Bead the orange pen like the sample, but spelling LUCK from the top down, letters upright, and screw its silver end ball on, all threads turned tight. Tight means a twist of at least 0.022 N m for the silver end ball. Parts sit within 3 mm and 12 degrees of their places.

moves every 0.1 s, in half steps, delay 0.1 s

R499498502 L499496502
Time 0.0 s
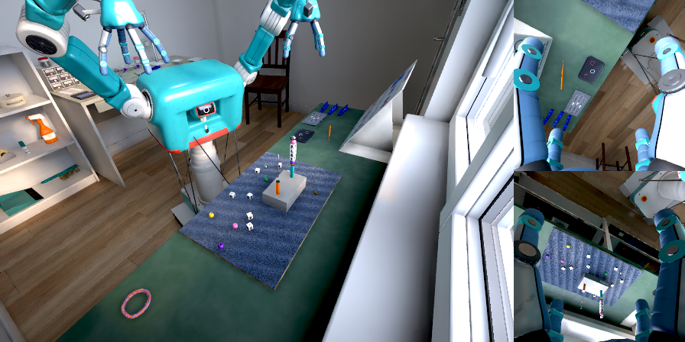C536 R424529399500600499576501565126t500427623i572500623m500572623r428500623e363511420 L530535451500600500425500434126t500573623i573500623m500427623r427500623e512517511

B505500505
L499498502 B516500519
B530501539
R507500498 L507500500 B542502553
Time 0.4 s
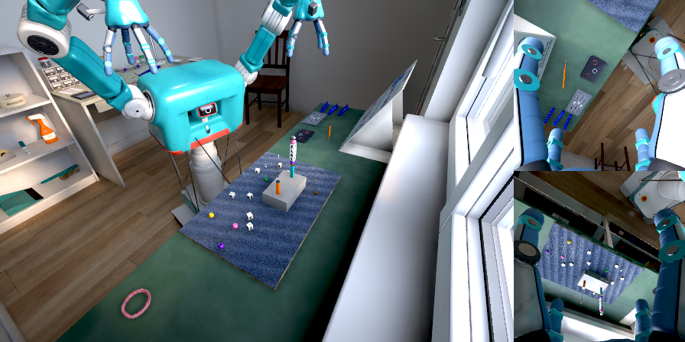C536 R435529395500600499573500569126t500427623i572500623m500572623r428500623e373511412 L538535452501600500428501431126t500573623i573500623m500427623r427500623e517517511

B548503560
B549505558
L500498503 B543507544
L499498502 B532508521
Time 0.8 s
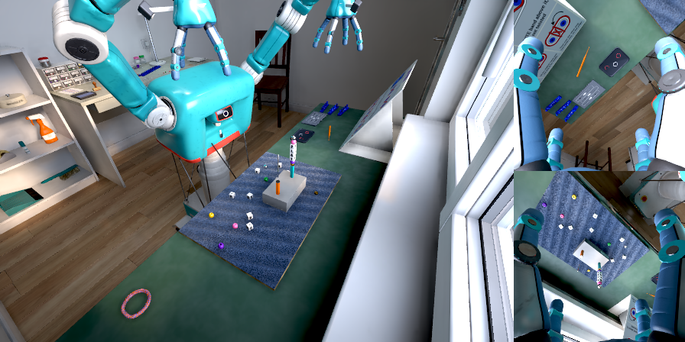C536 R476530385499600499556501583126t500427623i572500623m500572623r428500623e411511389 L565535463500600500444500417126t500573623i573500623m500427623r427500623e530517517

B518510497
R489494505 L490492500
R488494503
hold
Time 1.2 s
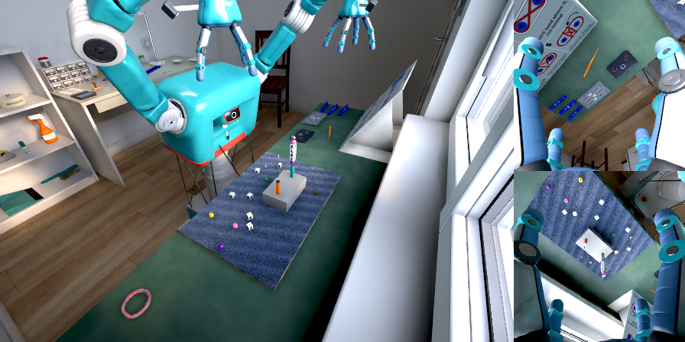C536 R477529383500600499557500582126t500427623i572500623m500572623r428500623e414511387 L567535460500600500444500417126t500573623i573500623m500427623r427500623e534517513

hold
hold
hold
hold
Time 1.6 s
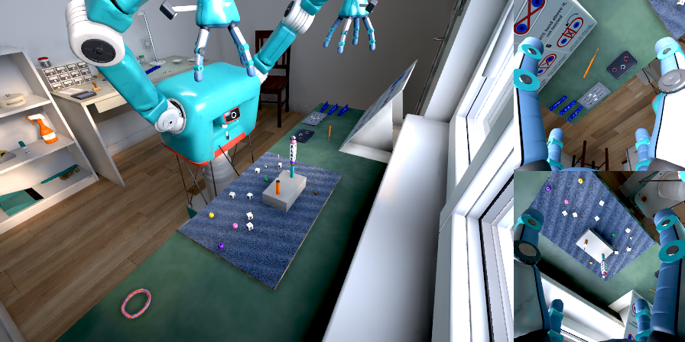C536 R478529383500600499557501582126t500427623i572500623m500572623r428500623e414511387 L567535460500600500444500417126t500573623i573500623m500427623r427500623e534517513

hold
hold
B500500500
Ri502500499r498500499
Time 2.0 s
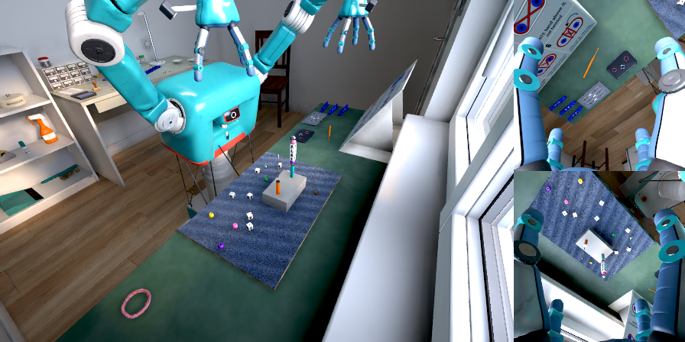C536 R478529383500600499557501582126t500427623i572500623m500572623r428500623e414511387 L567535460500600500444500417126t500573623i573500623m500427623r427500623e534517513

Ri509500496r491500496
Ri512500494r488500494
Ri519500488r481500488
Ri515500490r485500490
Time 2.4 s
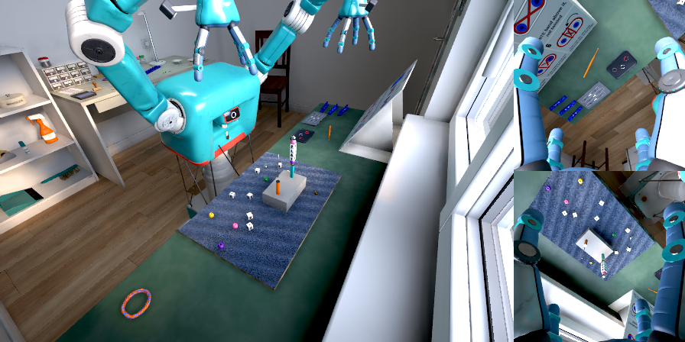C536 R478529383500600499557501582126t500427623i581500619m500572623r419500619e414511387 L567535460500600500444500417126t500573623i573500623m500427623r427500623e534517513

Ri511500492r489500492
Ri506500495r494500495
hold
hold
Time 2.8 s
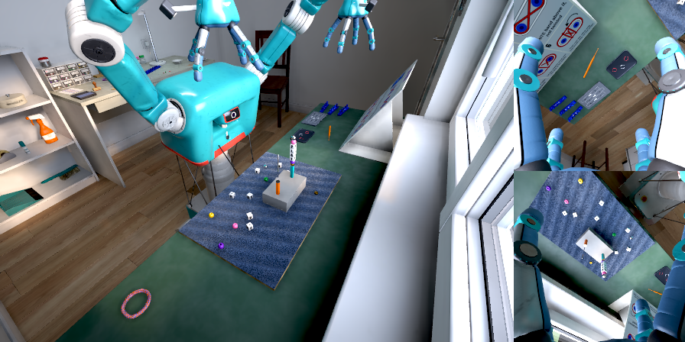C536 R478529383500600499557501582126t500427623i595500609m500572623r405500609e414511387 L567535460500600500444500417126t500573623i573500623m500427623r427500623e534517513

hold
R502500501500494500500
R507506500500486500500
R513510499499478502500
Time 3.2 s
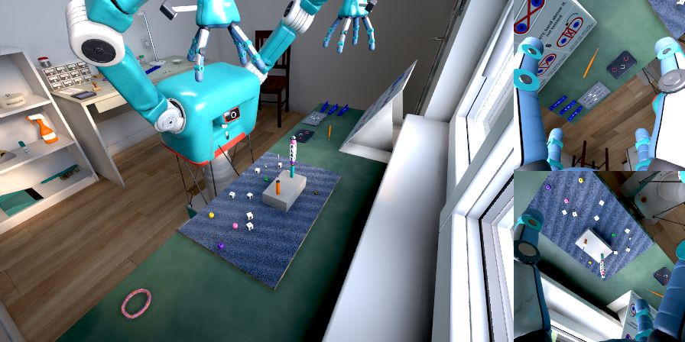C536 R479530383500600499553501585126t500427623i596500609m500572623r404500609e414511386 L567535460500600500444500417126t500573623i573500623m500427623r427500623e534517513

R517516497499470502500
R522520497497462500500
R527526497498454503500
R531530498498448503500
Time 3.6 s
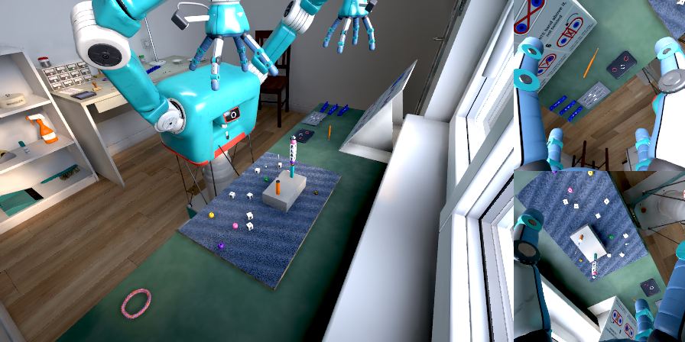C536 R483534382499600498531502595126t500427623i596500609m500572623r404500609e417512385 L567535460500600500444500417126t500573623i573500623m500427623r427500623e534517513

R534534498499442502500
R535538496500436503500
R537544497499430504500
R538548498500426503500
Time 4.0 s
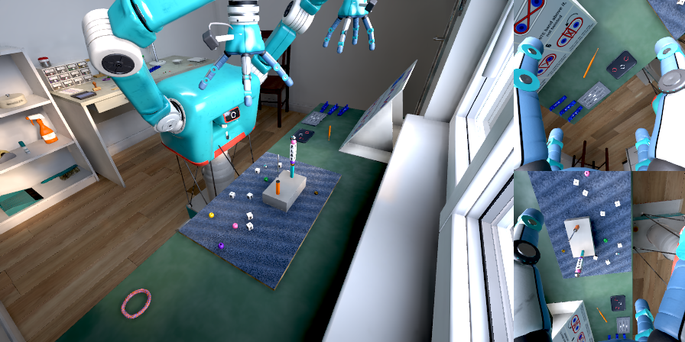C536 R492545381496600496479503598126t500427623i596500609m500572623r404500609e425517381 L567535460500600500444500417126t500573623i573500623m500427623r427500623e534517513

R537548500502424501500
R537548500503422502500
R536550502503422502500
R535550503502424501500
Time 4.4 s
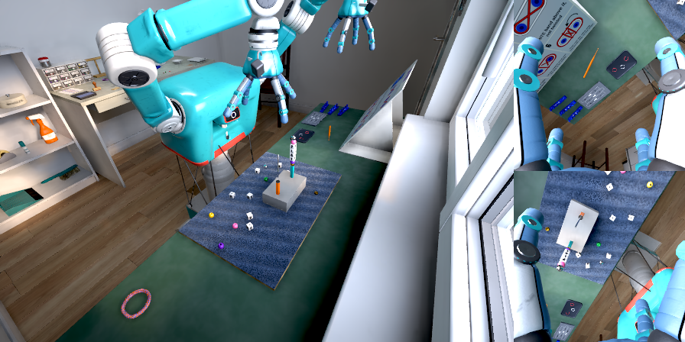C536 R500556381496600496428500569126t500427623i596500609m500572623r404500609e432523377 L567535460500600500444500417126t500573623i573500623m500427623r427500623e534517513

R530548502503426500500
R528546506504428501500
R525544506504432501500
R524540505504438498500e519534481
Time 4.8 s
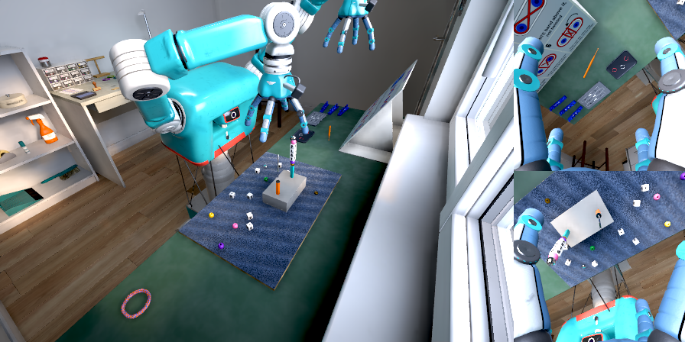C536 R506566381497600497404498528126t500427623i596500609m500572623r404500609e436527375 L567535460500600500444500417126t500573623i573500623m500427623r427500623e534517513

R519536504504446498500e516534482
R515532503504454498500
R512524507502460497500
R511518505501468498500
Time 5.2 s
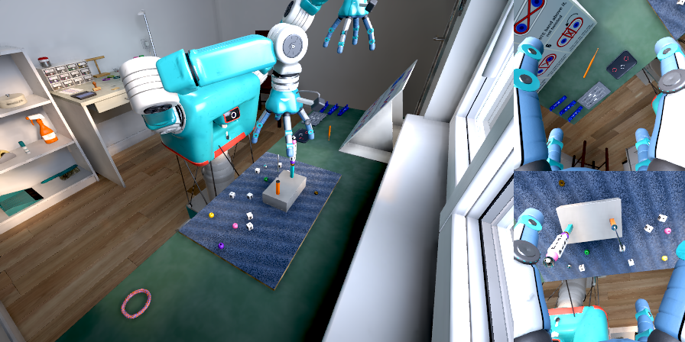C536 R511575383499600499401499485126t500427623i596500609m500572623r404500609e441535371 L567535460500600500444500417126t500573623i573500623m500427623r427500623e534517513

R506512502501478498500
R503508502501486498500
hold
hold
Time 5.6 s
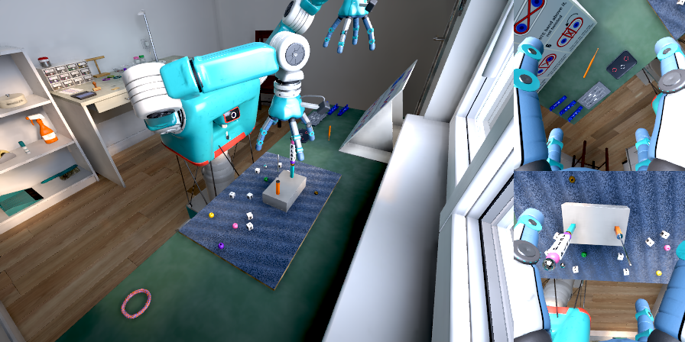C536 R512578383500600500404500473126t500427623i596500609m500572623r404500609e441536370 L567535460500600500444500417126t500573623i573500623m500427623r427500623e534517513

R499496502500500500500
hold
R502494501t500506500m500494500
R513488502500498500500t500512500m500488500
R528482503500494500500t500512500m500489500
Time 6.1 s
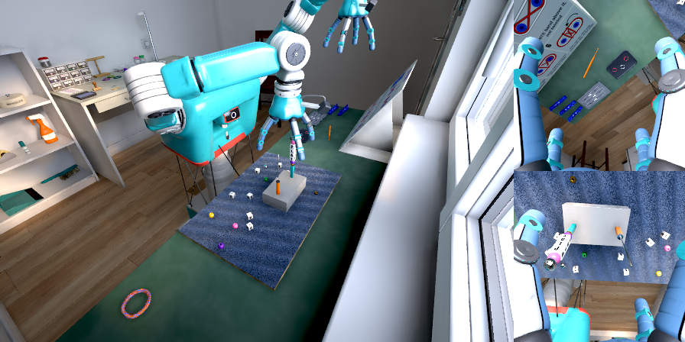C536 R513577383500600500404500473124t500431624i596500609m500569624r404500609e442536370 L567535460500600500444500417126t500573623i573500623m500427623r427500623e534517513

R543476502500494500500t500510499m500490499
R553484502500494500500t500507500m500490500
R556508501498494499500t500505500m500489500
R552534501498494499500t500505500m500488500
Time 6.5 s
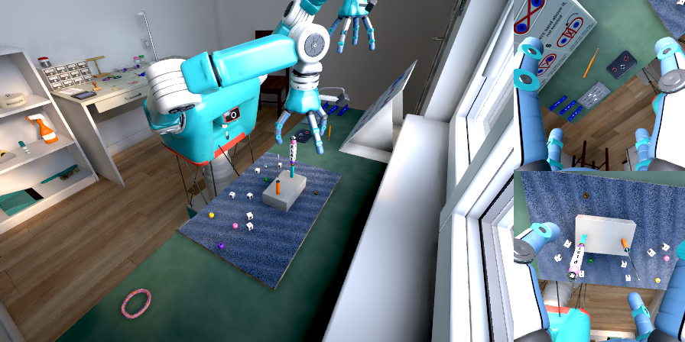C536 R525575383500600500405500468095t500445623i596500609m500553623r404500609e454537377 L567535460500600500444500417126t500573623i573500623m500427623r427500623e534517513

R539552501500494500500t500506500m500489499
R530562502500496500500t500507500m500489495
R524566501501496498500t500508500m500488492
R520566500501494498500t500508499m500487489
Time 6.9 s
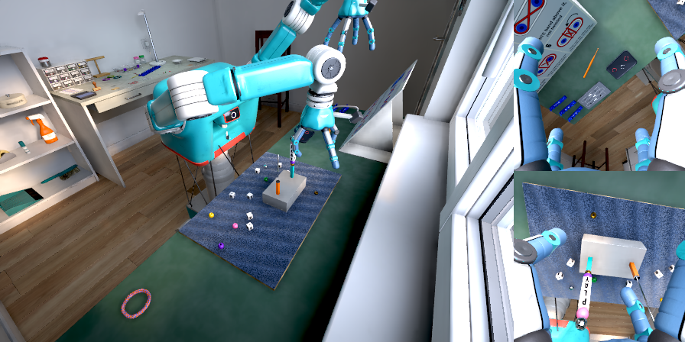C536 R532587384500600500406500465076t500451623i596500609m500541621r404500609e459542378 L567535460500600500444500417126t500573623i573500623m500427623r427500623e534517513

R519566501498494499500t500508497m500488492
R516566502498494499500t500509494m500489495
R513562502500494500500t500510491m500490498
R510554500500494500500t500512491m500494500
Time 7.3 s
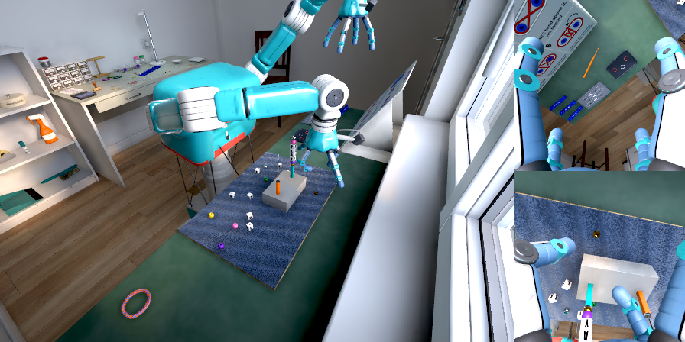C536 R536604384500600500408500460047t500464617i596500609m500525611r404500609e464551376 L567535460500600500444500417126t500573623i573500623m500427623r427500623e534517513

R507538500t500510494m500495500
R503524502500496500500t500507497m500495500
R502510501t500505499
Rt500505500
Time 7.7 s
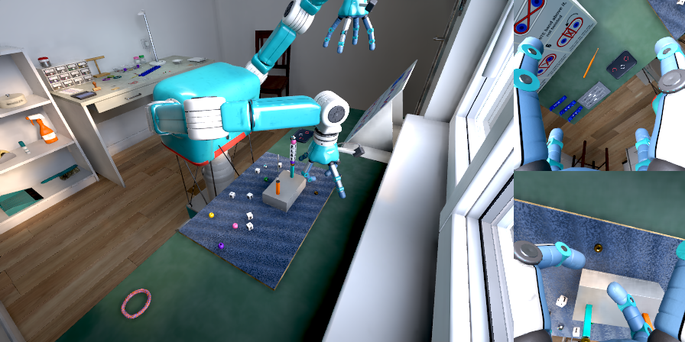C536 R537611384499600500410500457031t500475611i596500609m500519611r404500609e465554376 L567535460500600500444500417126t500573623i573500623m500427623r427500623e534517513

Rt500506500
Rt500504499m500496498
Rt500501500m500499500
Rt500502499m500497499
R499494502t500507496i496500503m500490494r504500503
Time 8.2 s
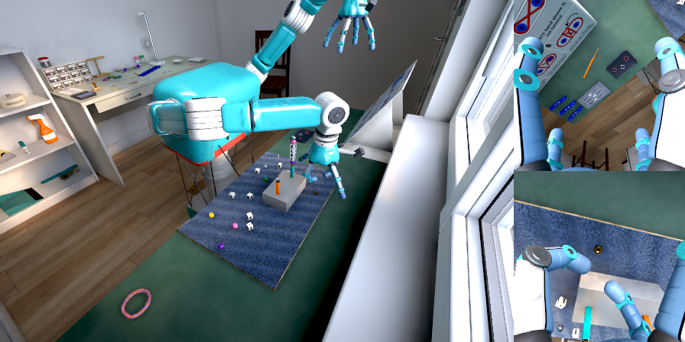C536 R538611383500600500410500457023t500480611i596500609m500516610r404500609e465555376 L567535460500600500444500417126t500573623i573500623m500427623r427500623e534517513

R498492503t500502500i501500500m500502501r499500500
Rm500504502
R497496500
hold
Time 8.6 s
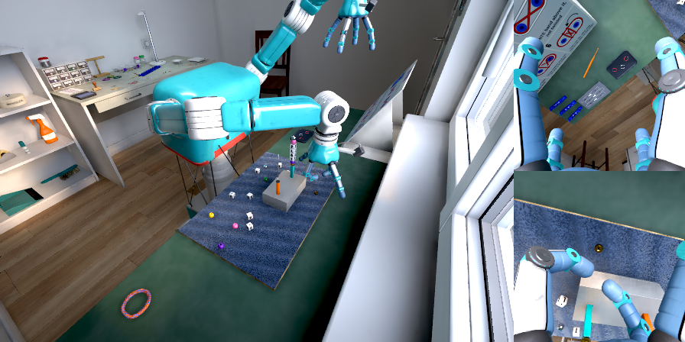C536 R537610384500600500410500457018t500483610i596500609m500515610r405500609e465554376 L567535460500600500444500417126t500573623i573500623m500427623r427500623e534517513

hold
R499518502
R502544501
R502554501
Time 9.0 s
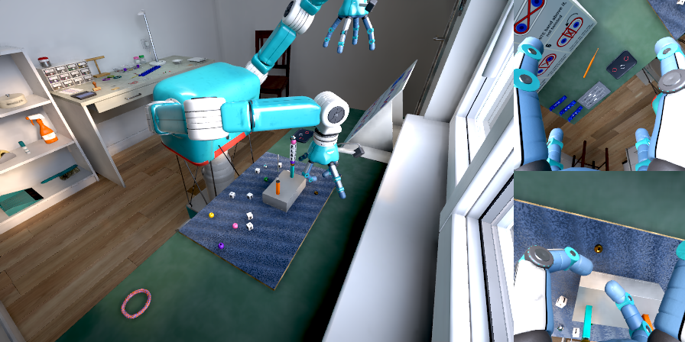C536 R537612384500600500410500457022t500482611i596500608m500517611r404500608e465555376 L567535460500600500444500417126t500573623i573500623m500427623r427500623e534517513

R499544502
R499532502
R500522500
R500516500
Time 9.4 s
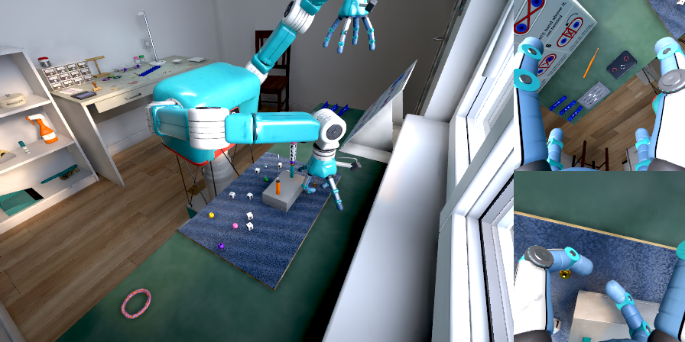C536 R538622384499600500410500457022t500482611i596500608m500517611r404500608e466560375 L567535460500600500444500417126t500573623i573500623m500427623r427500623e534517513

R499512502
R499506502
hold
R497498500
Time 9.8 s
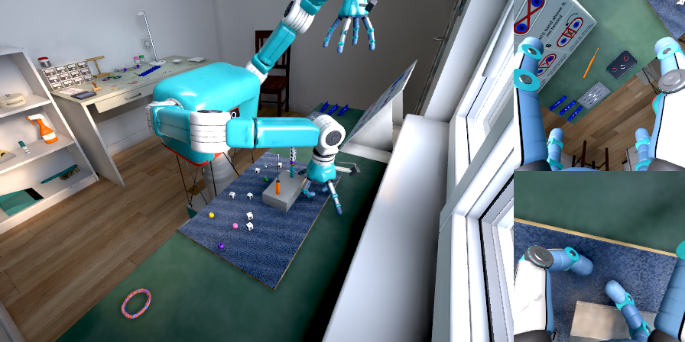C536 R538626384499600500410500457022t500482611i596500608m500517611r404500608e466562374 L567535460500600500444500417126t500573623i573500623m500427623r427500623e534517513

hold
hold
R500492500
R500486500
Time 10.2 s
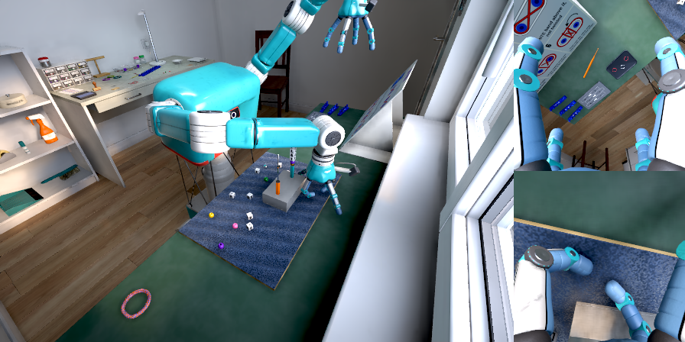C536 R537626384500600500410500457022t500482611i596500608m500517611r404500608e466562374 L567535460500600500444500417126t500573623i573500623m500427623r427500623e534517513

R499476502
R498468503
R499460512e500478507
R501456523e503472512
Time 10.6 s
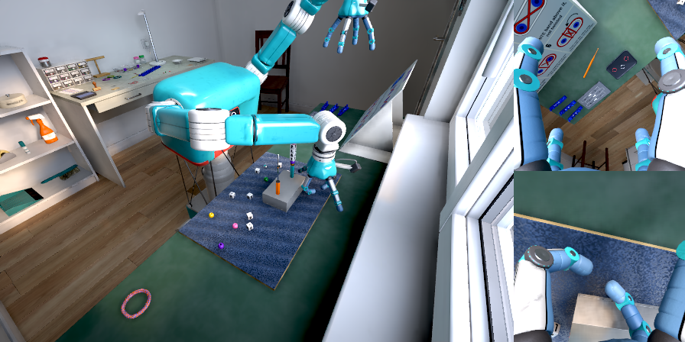C536 R538622384500600500410500457022t500482611i596500608m500517611r404500608e466560375 L567535460500600500444500417126t500573623i573500623m500427623r427500623e534517513

R502458541
R503466560
R505474568
R505484568
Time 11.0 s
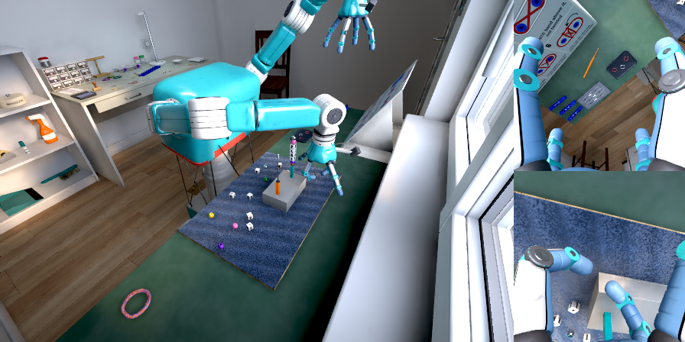C536 R538613392500600500410500457022t500482611i596500608m500517611r404500608e467554378 L567535460500600500444500417126t500573623i573500623m500427623r427500623e534517513

R503490557
R502494541
R501496523
hold
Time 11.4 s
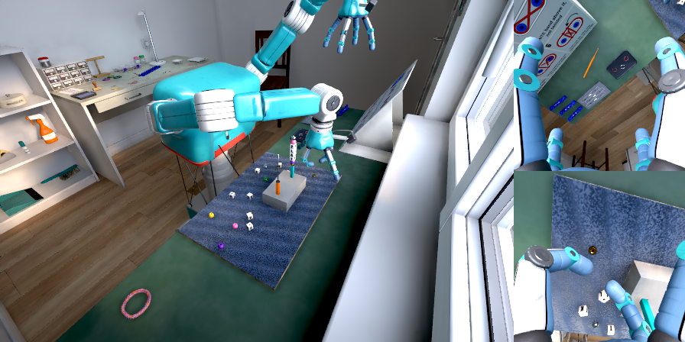C536 R539611405500600500410500457022t500482611i596500608m500517611r404500608e470552382 L567535460500600500444500417126t500573623i573500623m500427623r427500623e534517513

hold
R500522503
R501548506
R501552506
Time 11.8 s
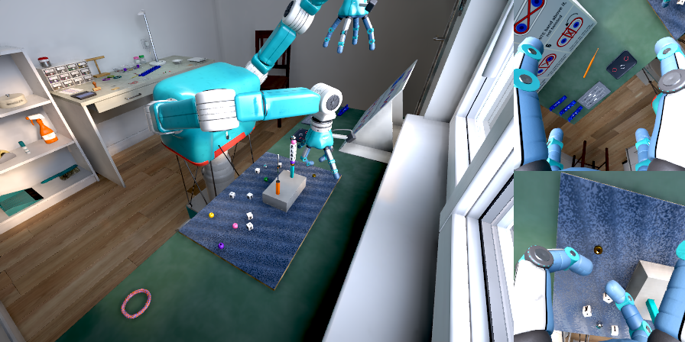C536 R540615406500600500410500457022t500482611i596500608m500517611r404500608e471555382 L567535460500600500444500417126t500573623i573500623m500427623r427500623e534517513

R500540503
R499528502
R497520500
R500514500
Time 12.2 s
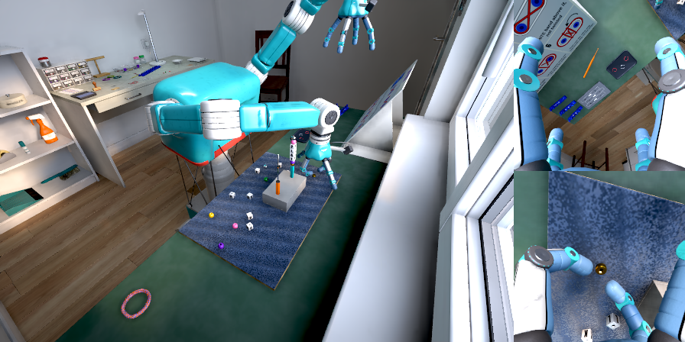C536 R540623406500600500410500457022t500482611i596500608m500517611r404500608e472558382 L567535460500600500444500417126t500573623i573500623m500427623r427500623e534517513

R500510500
hold
hold
hold
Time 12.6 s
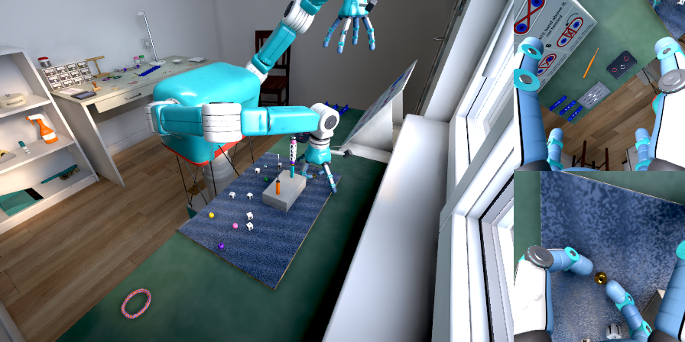C536 R540626406500600500410500457022t500482611i596500608m500517611r404500608e472560381 L567535460500600500444500417126t500573623i573500623m500427623r427500623e534517513

R497496500
R497496498
R498500499
R499504502
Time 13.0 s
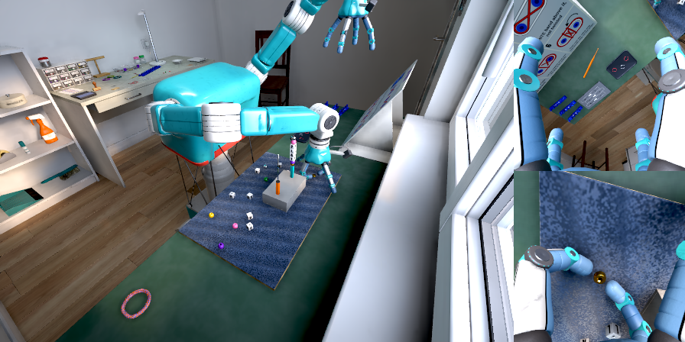C536 R540626406500600500410500457022t500482611i596500608m500517611r404500608e472560381 L567535460500600500444500417126t500573623i573500623m500427623r427500623e534517513

hold
hold
Rt500504501m500497501
Rt500505501m500496501
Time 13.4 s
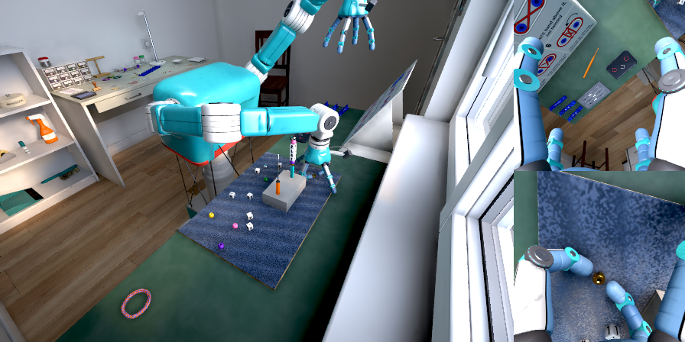C536 R540626406500600500410500457022t500482610i596500608m500517611r404500608e472560381 L567535460500600500444500417126t500573623i573500623m500427623r427500623e534517513

Rm500496501
Rt500504500m500495500
Rt500504500m500495500
Rt500504500m500495500
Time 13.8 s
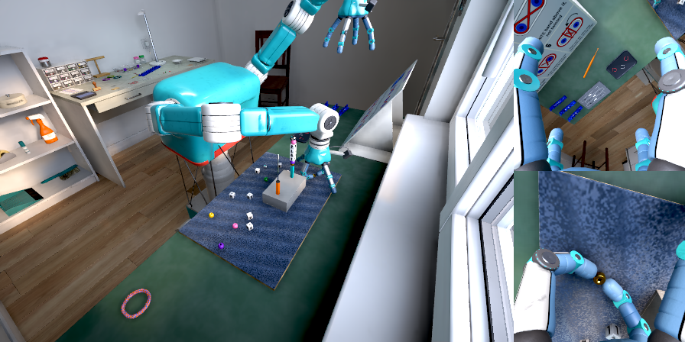C536 R540626406500600500410500457012t500488611i596500608m500513611r404500608e472560381 L567535460500600500444500417126t500573623i573500623m500427623r427500623e534517513

R497502500t500499500m500499500
Rt500501498i497500502m500497497r503500502
Rt500502498i495500504m500496497r505500504
Ri495500504r505500504
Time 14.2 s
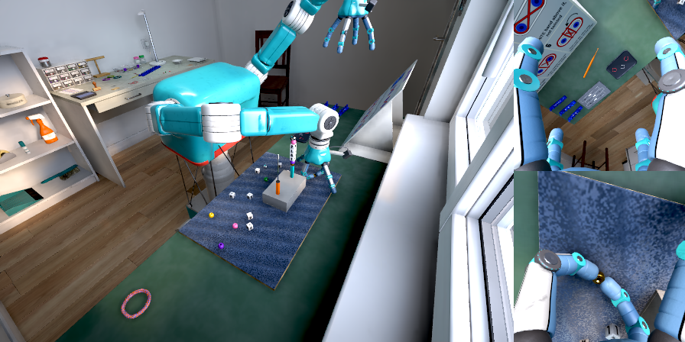C536 R540626406500600500410500457009t500489610i596500609m500511610r404500609e472560381 L567535460500600500444500417126t500573623i573500623m500427623r427500623e534517513

Ri495500504r505500504
Ri495500504r505500504
hold
Ri495500504r505500504
R497494500
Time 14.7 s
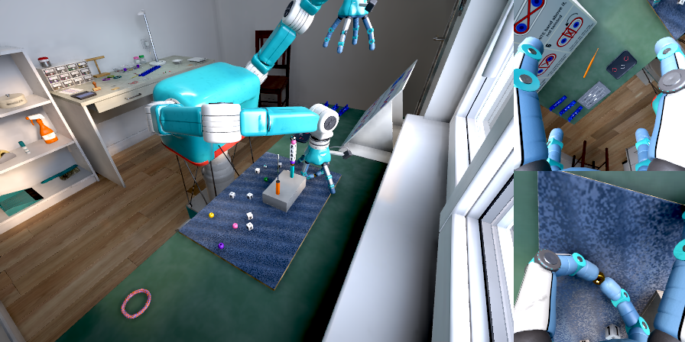C536 R540626406500600500410500457008t500489610i592500612m500511610r408500612e472560381 L567535460500600500444500417126t500573623i573500623m500427623r427500623e534517513

R497486500
R498474496500502500500i495500504r506500504
R499462492498504499500i494500504r506500504
R499450484498506499500
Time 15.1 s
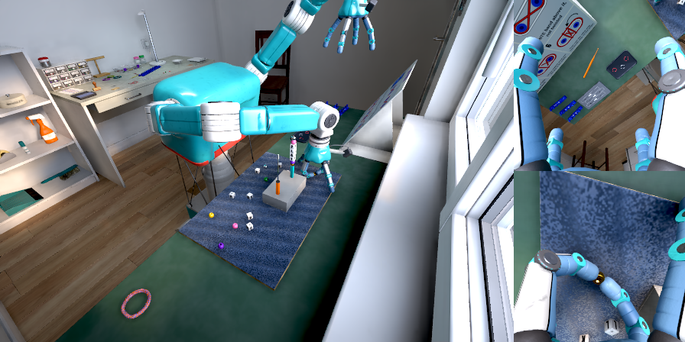C536 R540623405500600500409500458008t500489610i588500615m500511610r414500616e471557381 L567535460500600500444500417126t500573623i573500623m500427623r427500623e534517513

R498440476500506500500r505500503
R496430468501506498500i497500502
R493422462500506500500
R487414461500508500500
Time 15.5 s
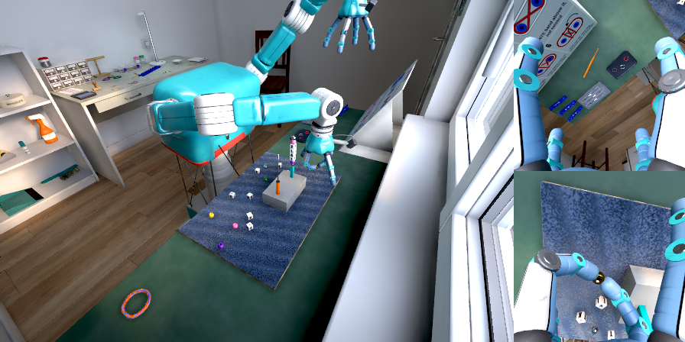C536 R539612400500600500408500462008t500489610i584500618m500511610r418500619e469553380 L567535460500600500444500417126t500573623i573500623m500427623r427500623e534517513

R484410461500506500500r502500501e480460500
R476412458500506500500e474458498
R471416459500506500500
R461420459500506500500
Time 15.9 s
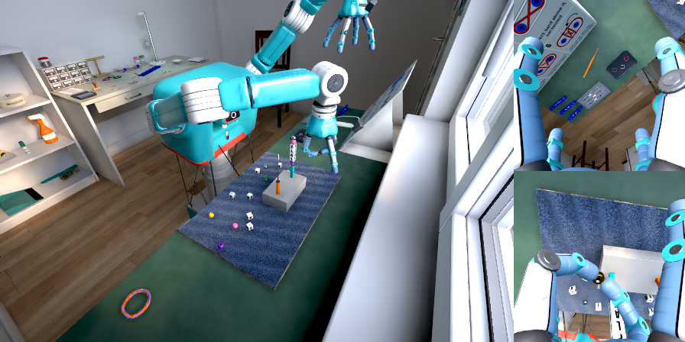C536 R535591390500600500406500467008t500489610i582500619m500511610r420500620e462543379 L567535460500600500444500417126t500573623i573500623m500427623r427500623e534517513

R448428459500506500500
R433444463500506500500
R420460466500506500500
R418480470499506502500
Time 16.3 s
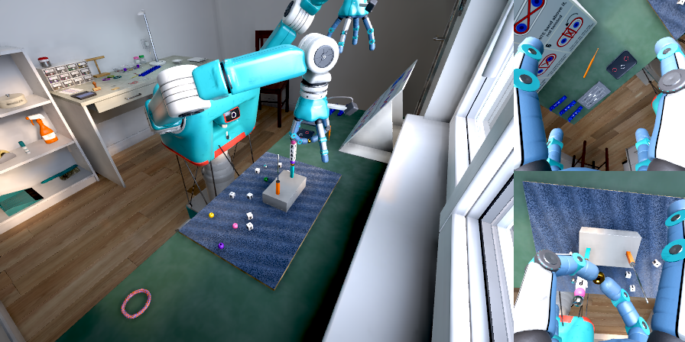C536 R523577381500600500404501472008t500489610i582500619m500511610r420500620e449538373 L567535460500600500444500417126t500573623i573500623m500427623r427500623e534517513

R425496477499506502500
R442504485500506500500
R459506488500506500500
R479502495500504500500
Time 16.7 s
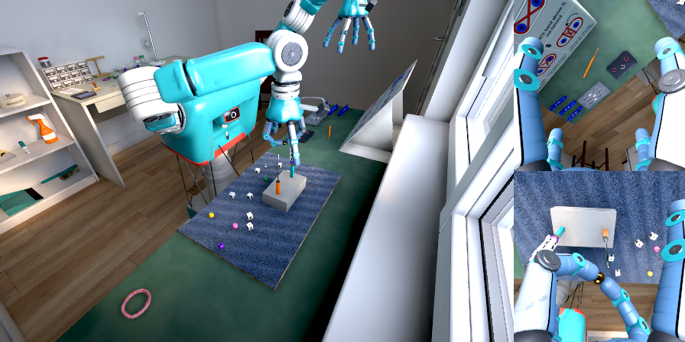C536 R508577376501600500403500476008t500489610i582500619m500511610r420500620e436538367 L567535460500600500444500417126t500573623i573500623m500427623r427500623e534517513

hold
R499498502
hold
hold
hold
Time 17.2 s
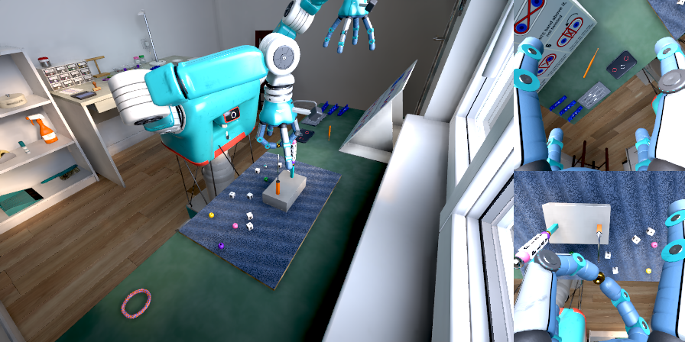C536 R507577375500600500403500477008t500489610i582500619m500511610r420500620e436538367 L567535460500600500444500417126t500573623i573500623m500427623r427500623e534517513

R501510498
R501522498
R501522498
R500516500
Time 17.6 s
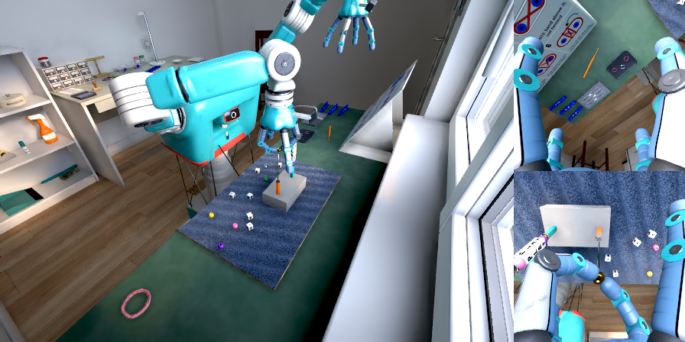C536 R507581375500600500403500477008t500489610i582500619m500511610r420500620e436540366 L567535460500600500444500417126t500573623i573500623m500427623r427500623e534517513

R499512502
R497512500
R497514500
R499518502
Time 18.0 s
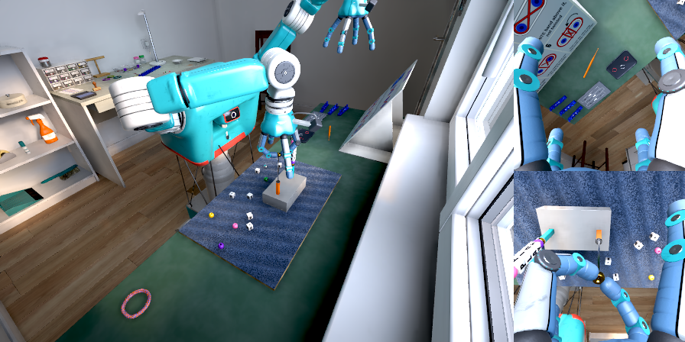C536 R507585375500600500403500477008t500489610i582500619m500511610r420500620e435541365 L567535460500600500444500417126t500573623i573500623m500427623r427500623e534517513

R499528502e500504497
R499538502
R499544502
R498546499
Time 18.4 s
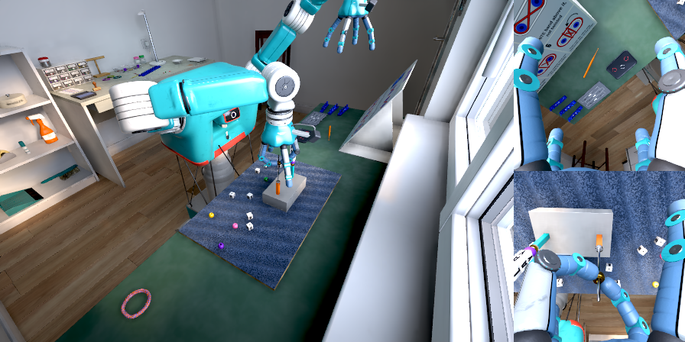C536 R507592375500600500403500477008t500489610i582500619m500511610r420500620e435542364 L567535460500600500444500417126t500573623i573500623m500427623r427500623e534517513

R498536499
R499520502
R499506502
hold
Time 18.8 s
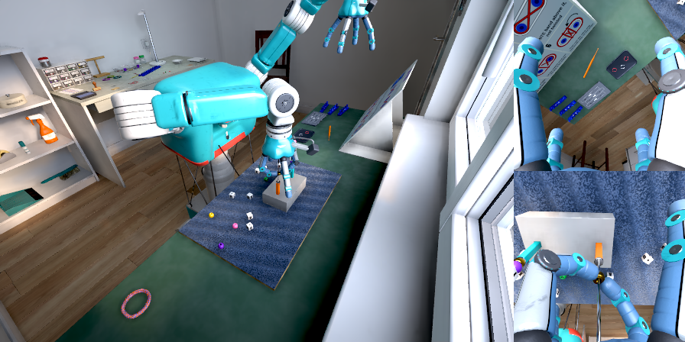C536 R507599375500600500403500477008t500489610i582500619m500511610r420500620e435545363 L567535460500600500444500417126t500573623i573500623m500427623r427500623e534517513

hold
Rt500501501m500499501r501500500
Rt500488510i497500501m500512510r502500501
Rt500467516i494500503m500535517r504500502
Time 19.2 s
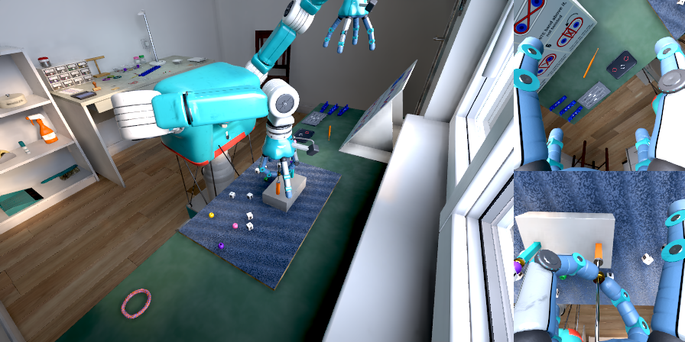C536 R507599375500600500403500477012t500487613i581500619m500513613r421500620e435545363 L567535460500600500444500417126t500573623i573500623m500427623r427500623e534517513

Rt500448512i492500504m500550513r505500503
Rt500453503m500546504r505500502
Rt500469497m500530497
Rm500518496
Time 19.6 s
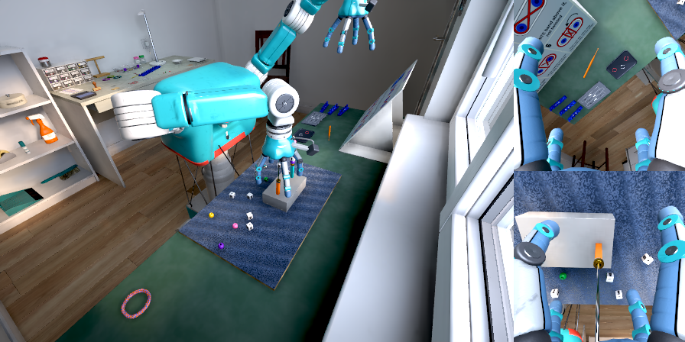C536 R507599375500600500403500477118t500433625i574500623m500564626r427500623e435545363 L567535460500600500444500417126t500573623i573500623m500427623r427500623e534517513

Ri499500500m500509497
Rt500497499
R499486502t500509499i491500499m500492499r509500500
R499466502t500512500i488500500m500488500r512500500
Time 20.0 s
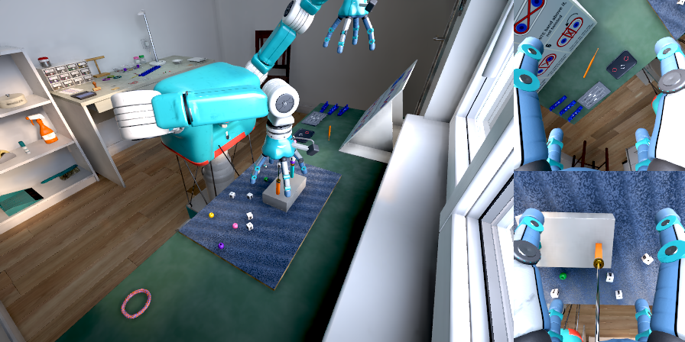C536 R507599375500600500403500477126t500427623i572500623m500572623r428500623e435545363 L567535460500600500444500417126t500573623i573500623m500427623r427500623e534517513

R499442502t500511500i489500500m500489500r512500500
R497422500500502500500t500508500i489500500m500489500r511500500
R489414495t500506500i489500500m500489500r511500500
R475422479t500505500i489500500m500489500r511500500
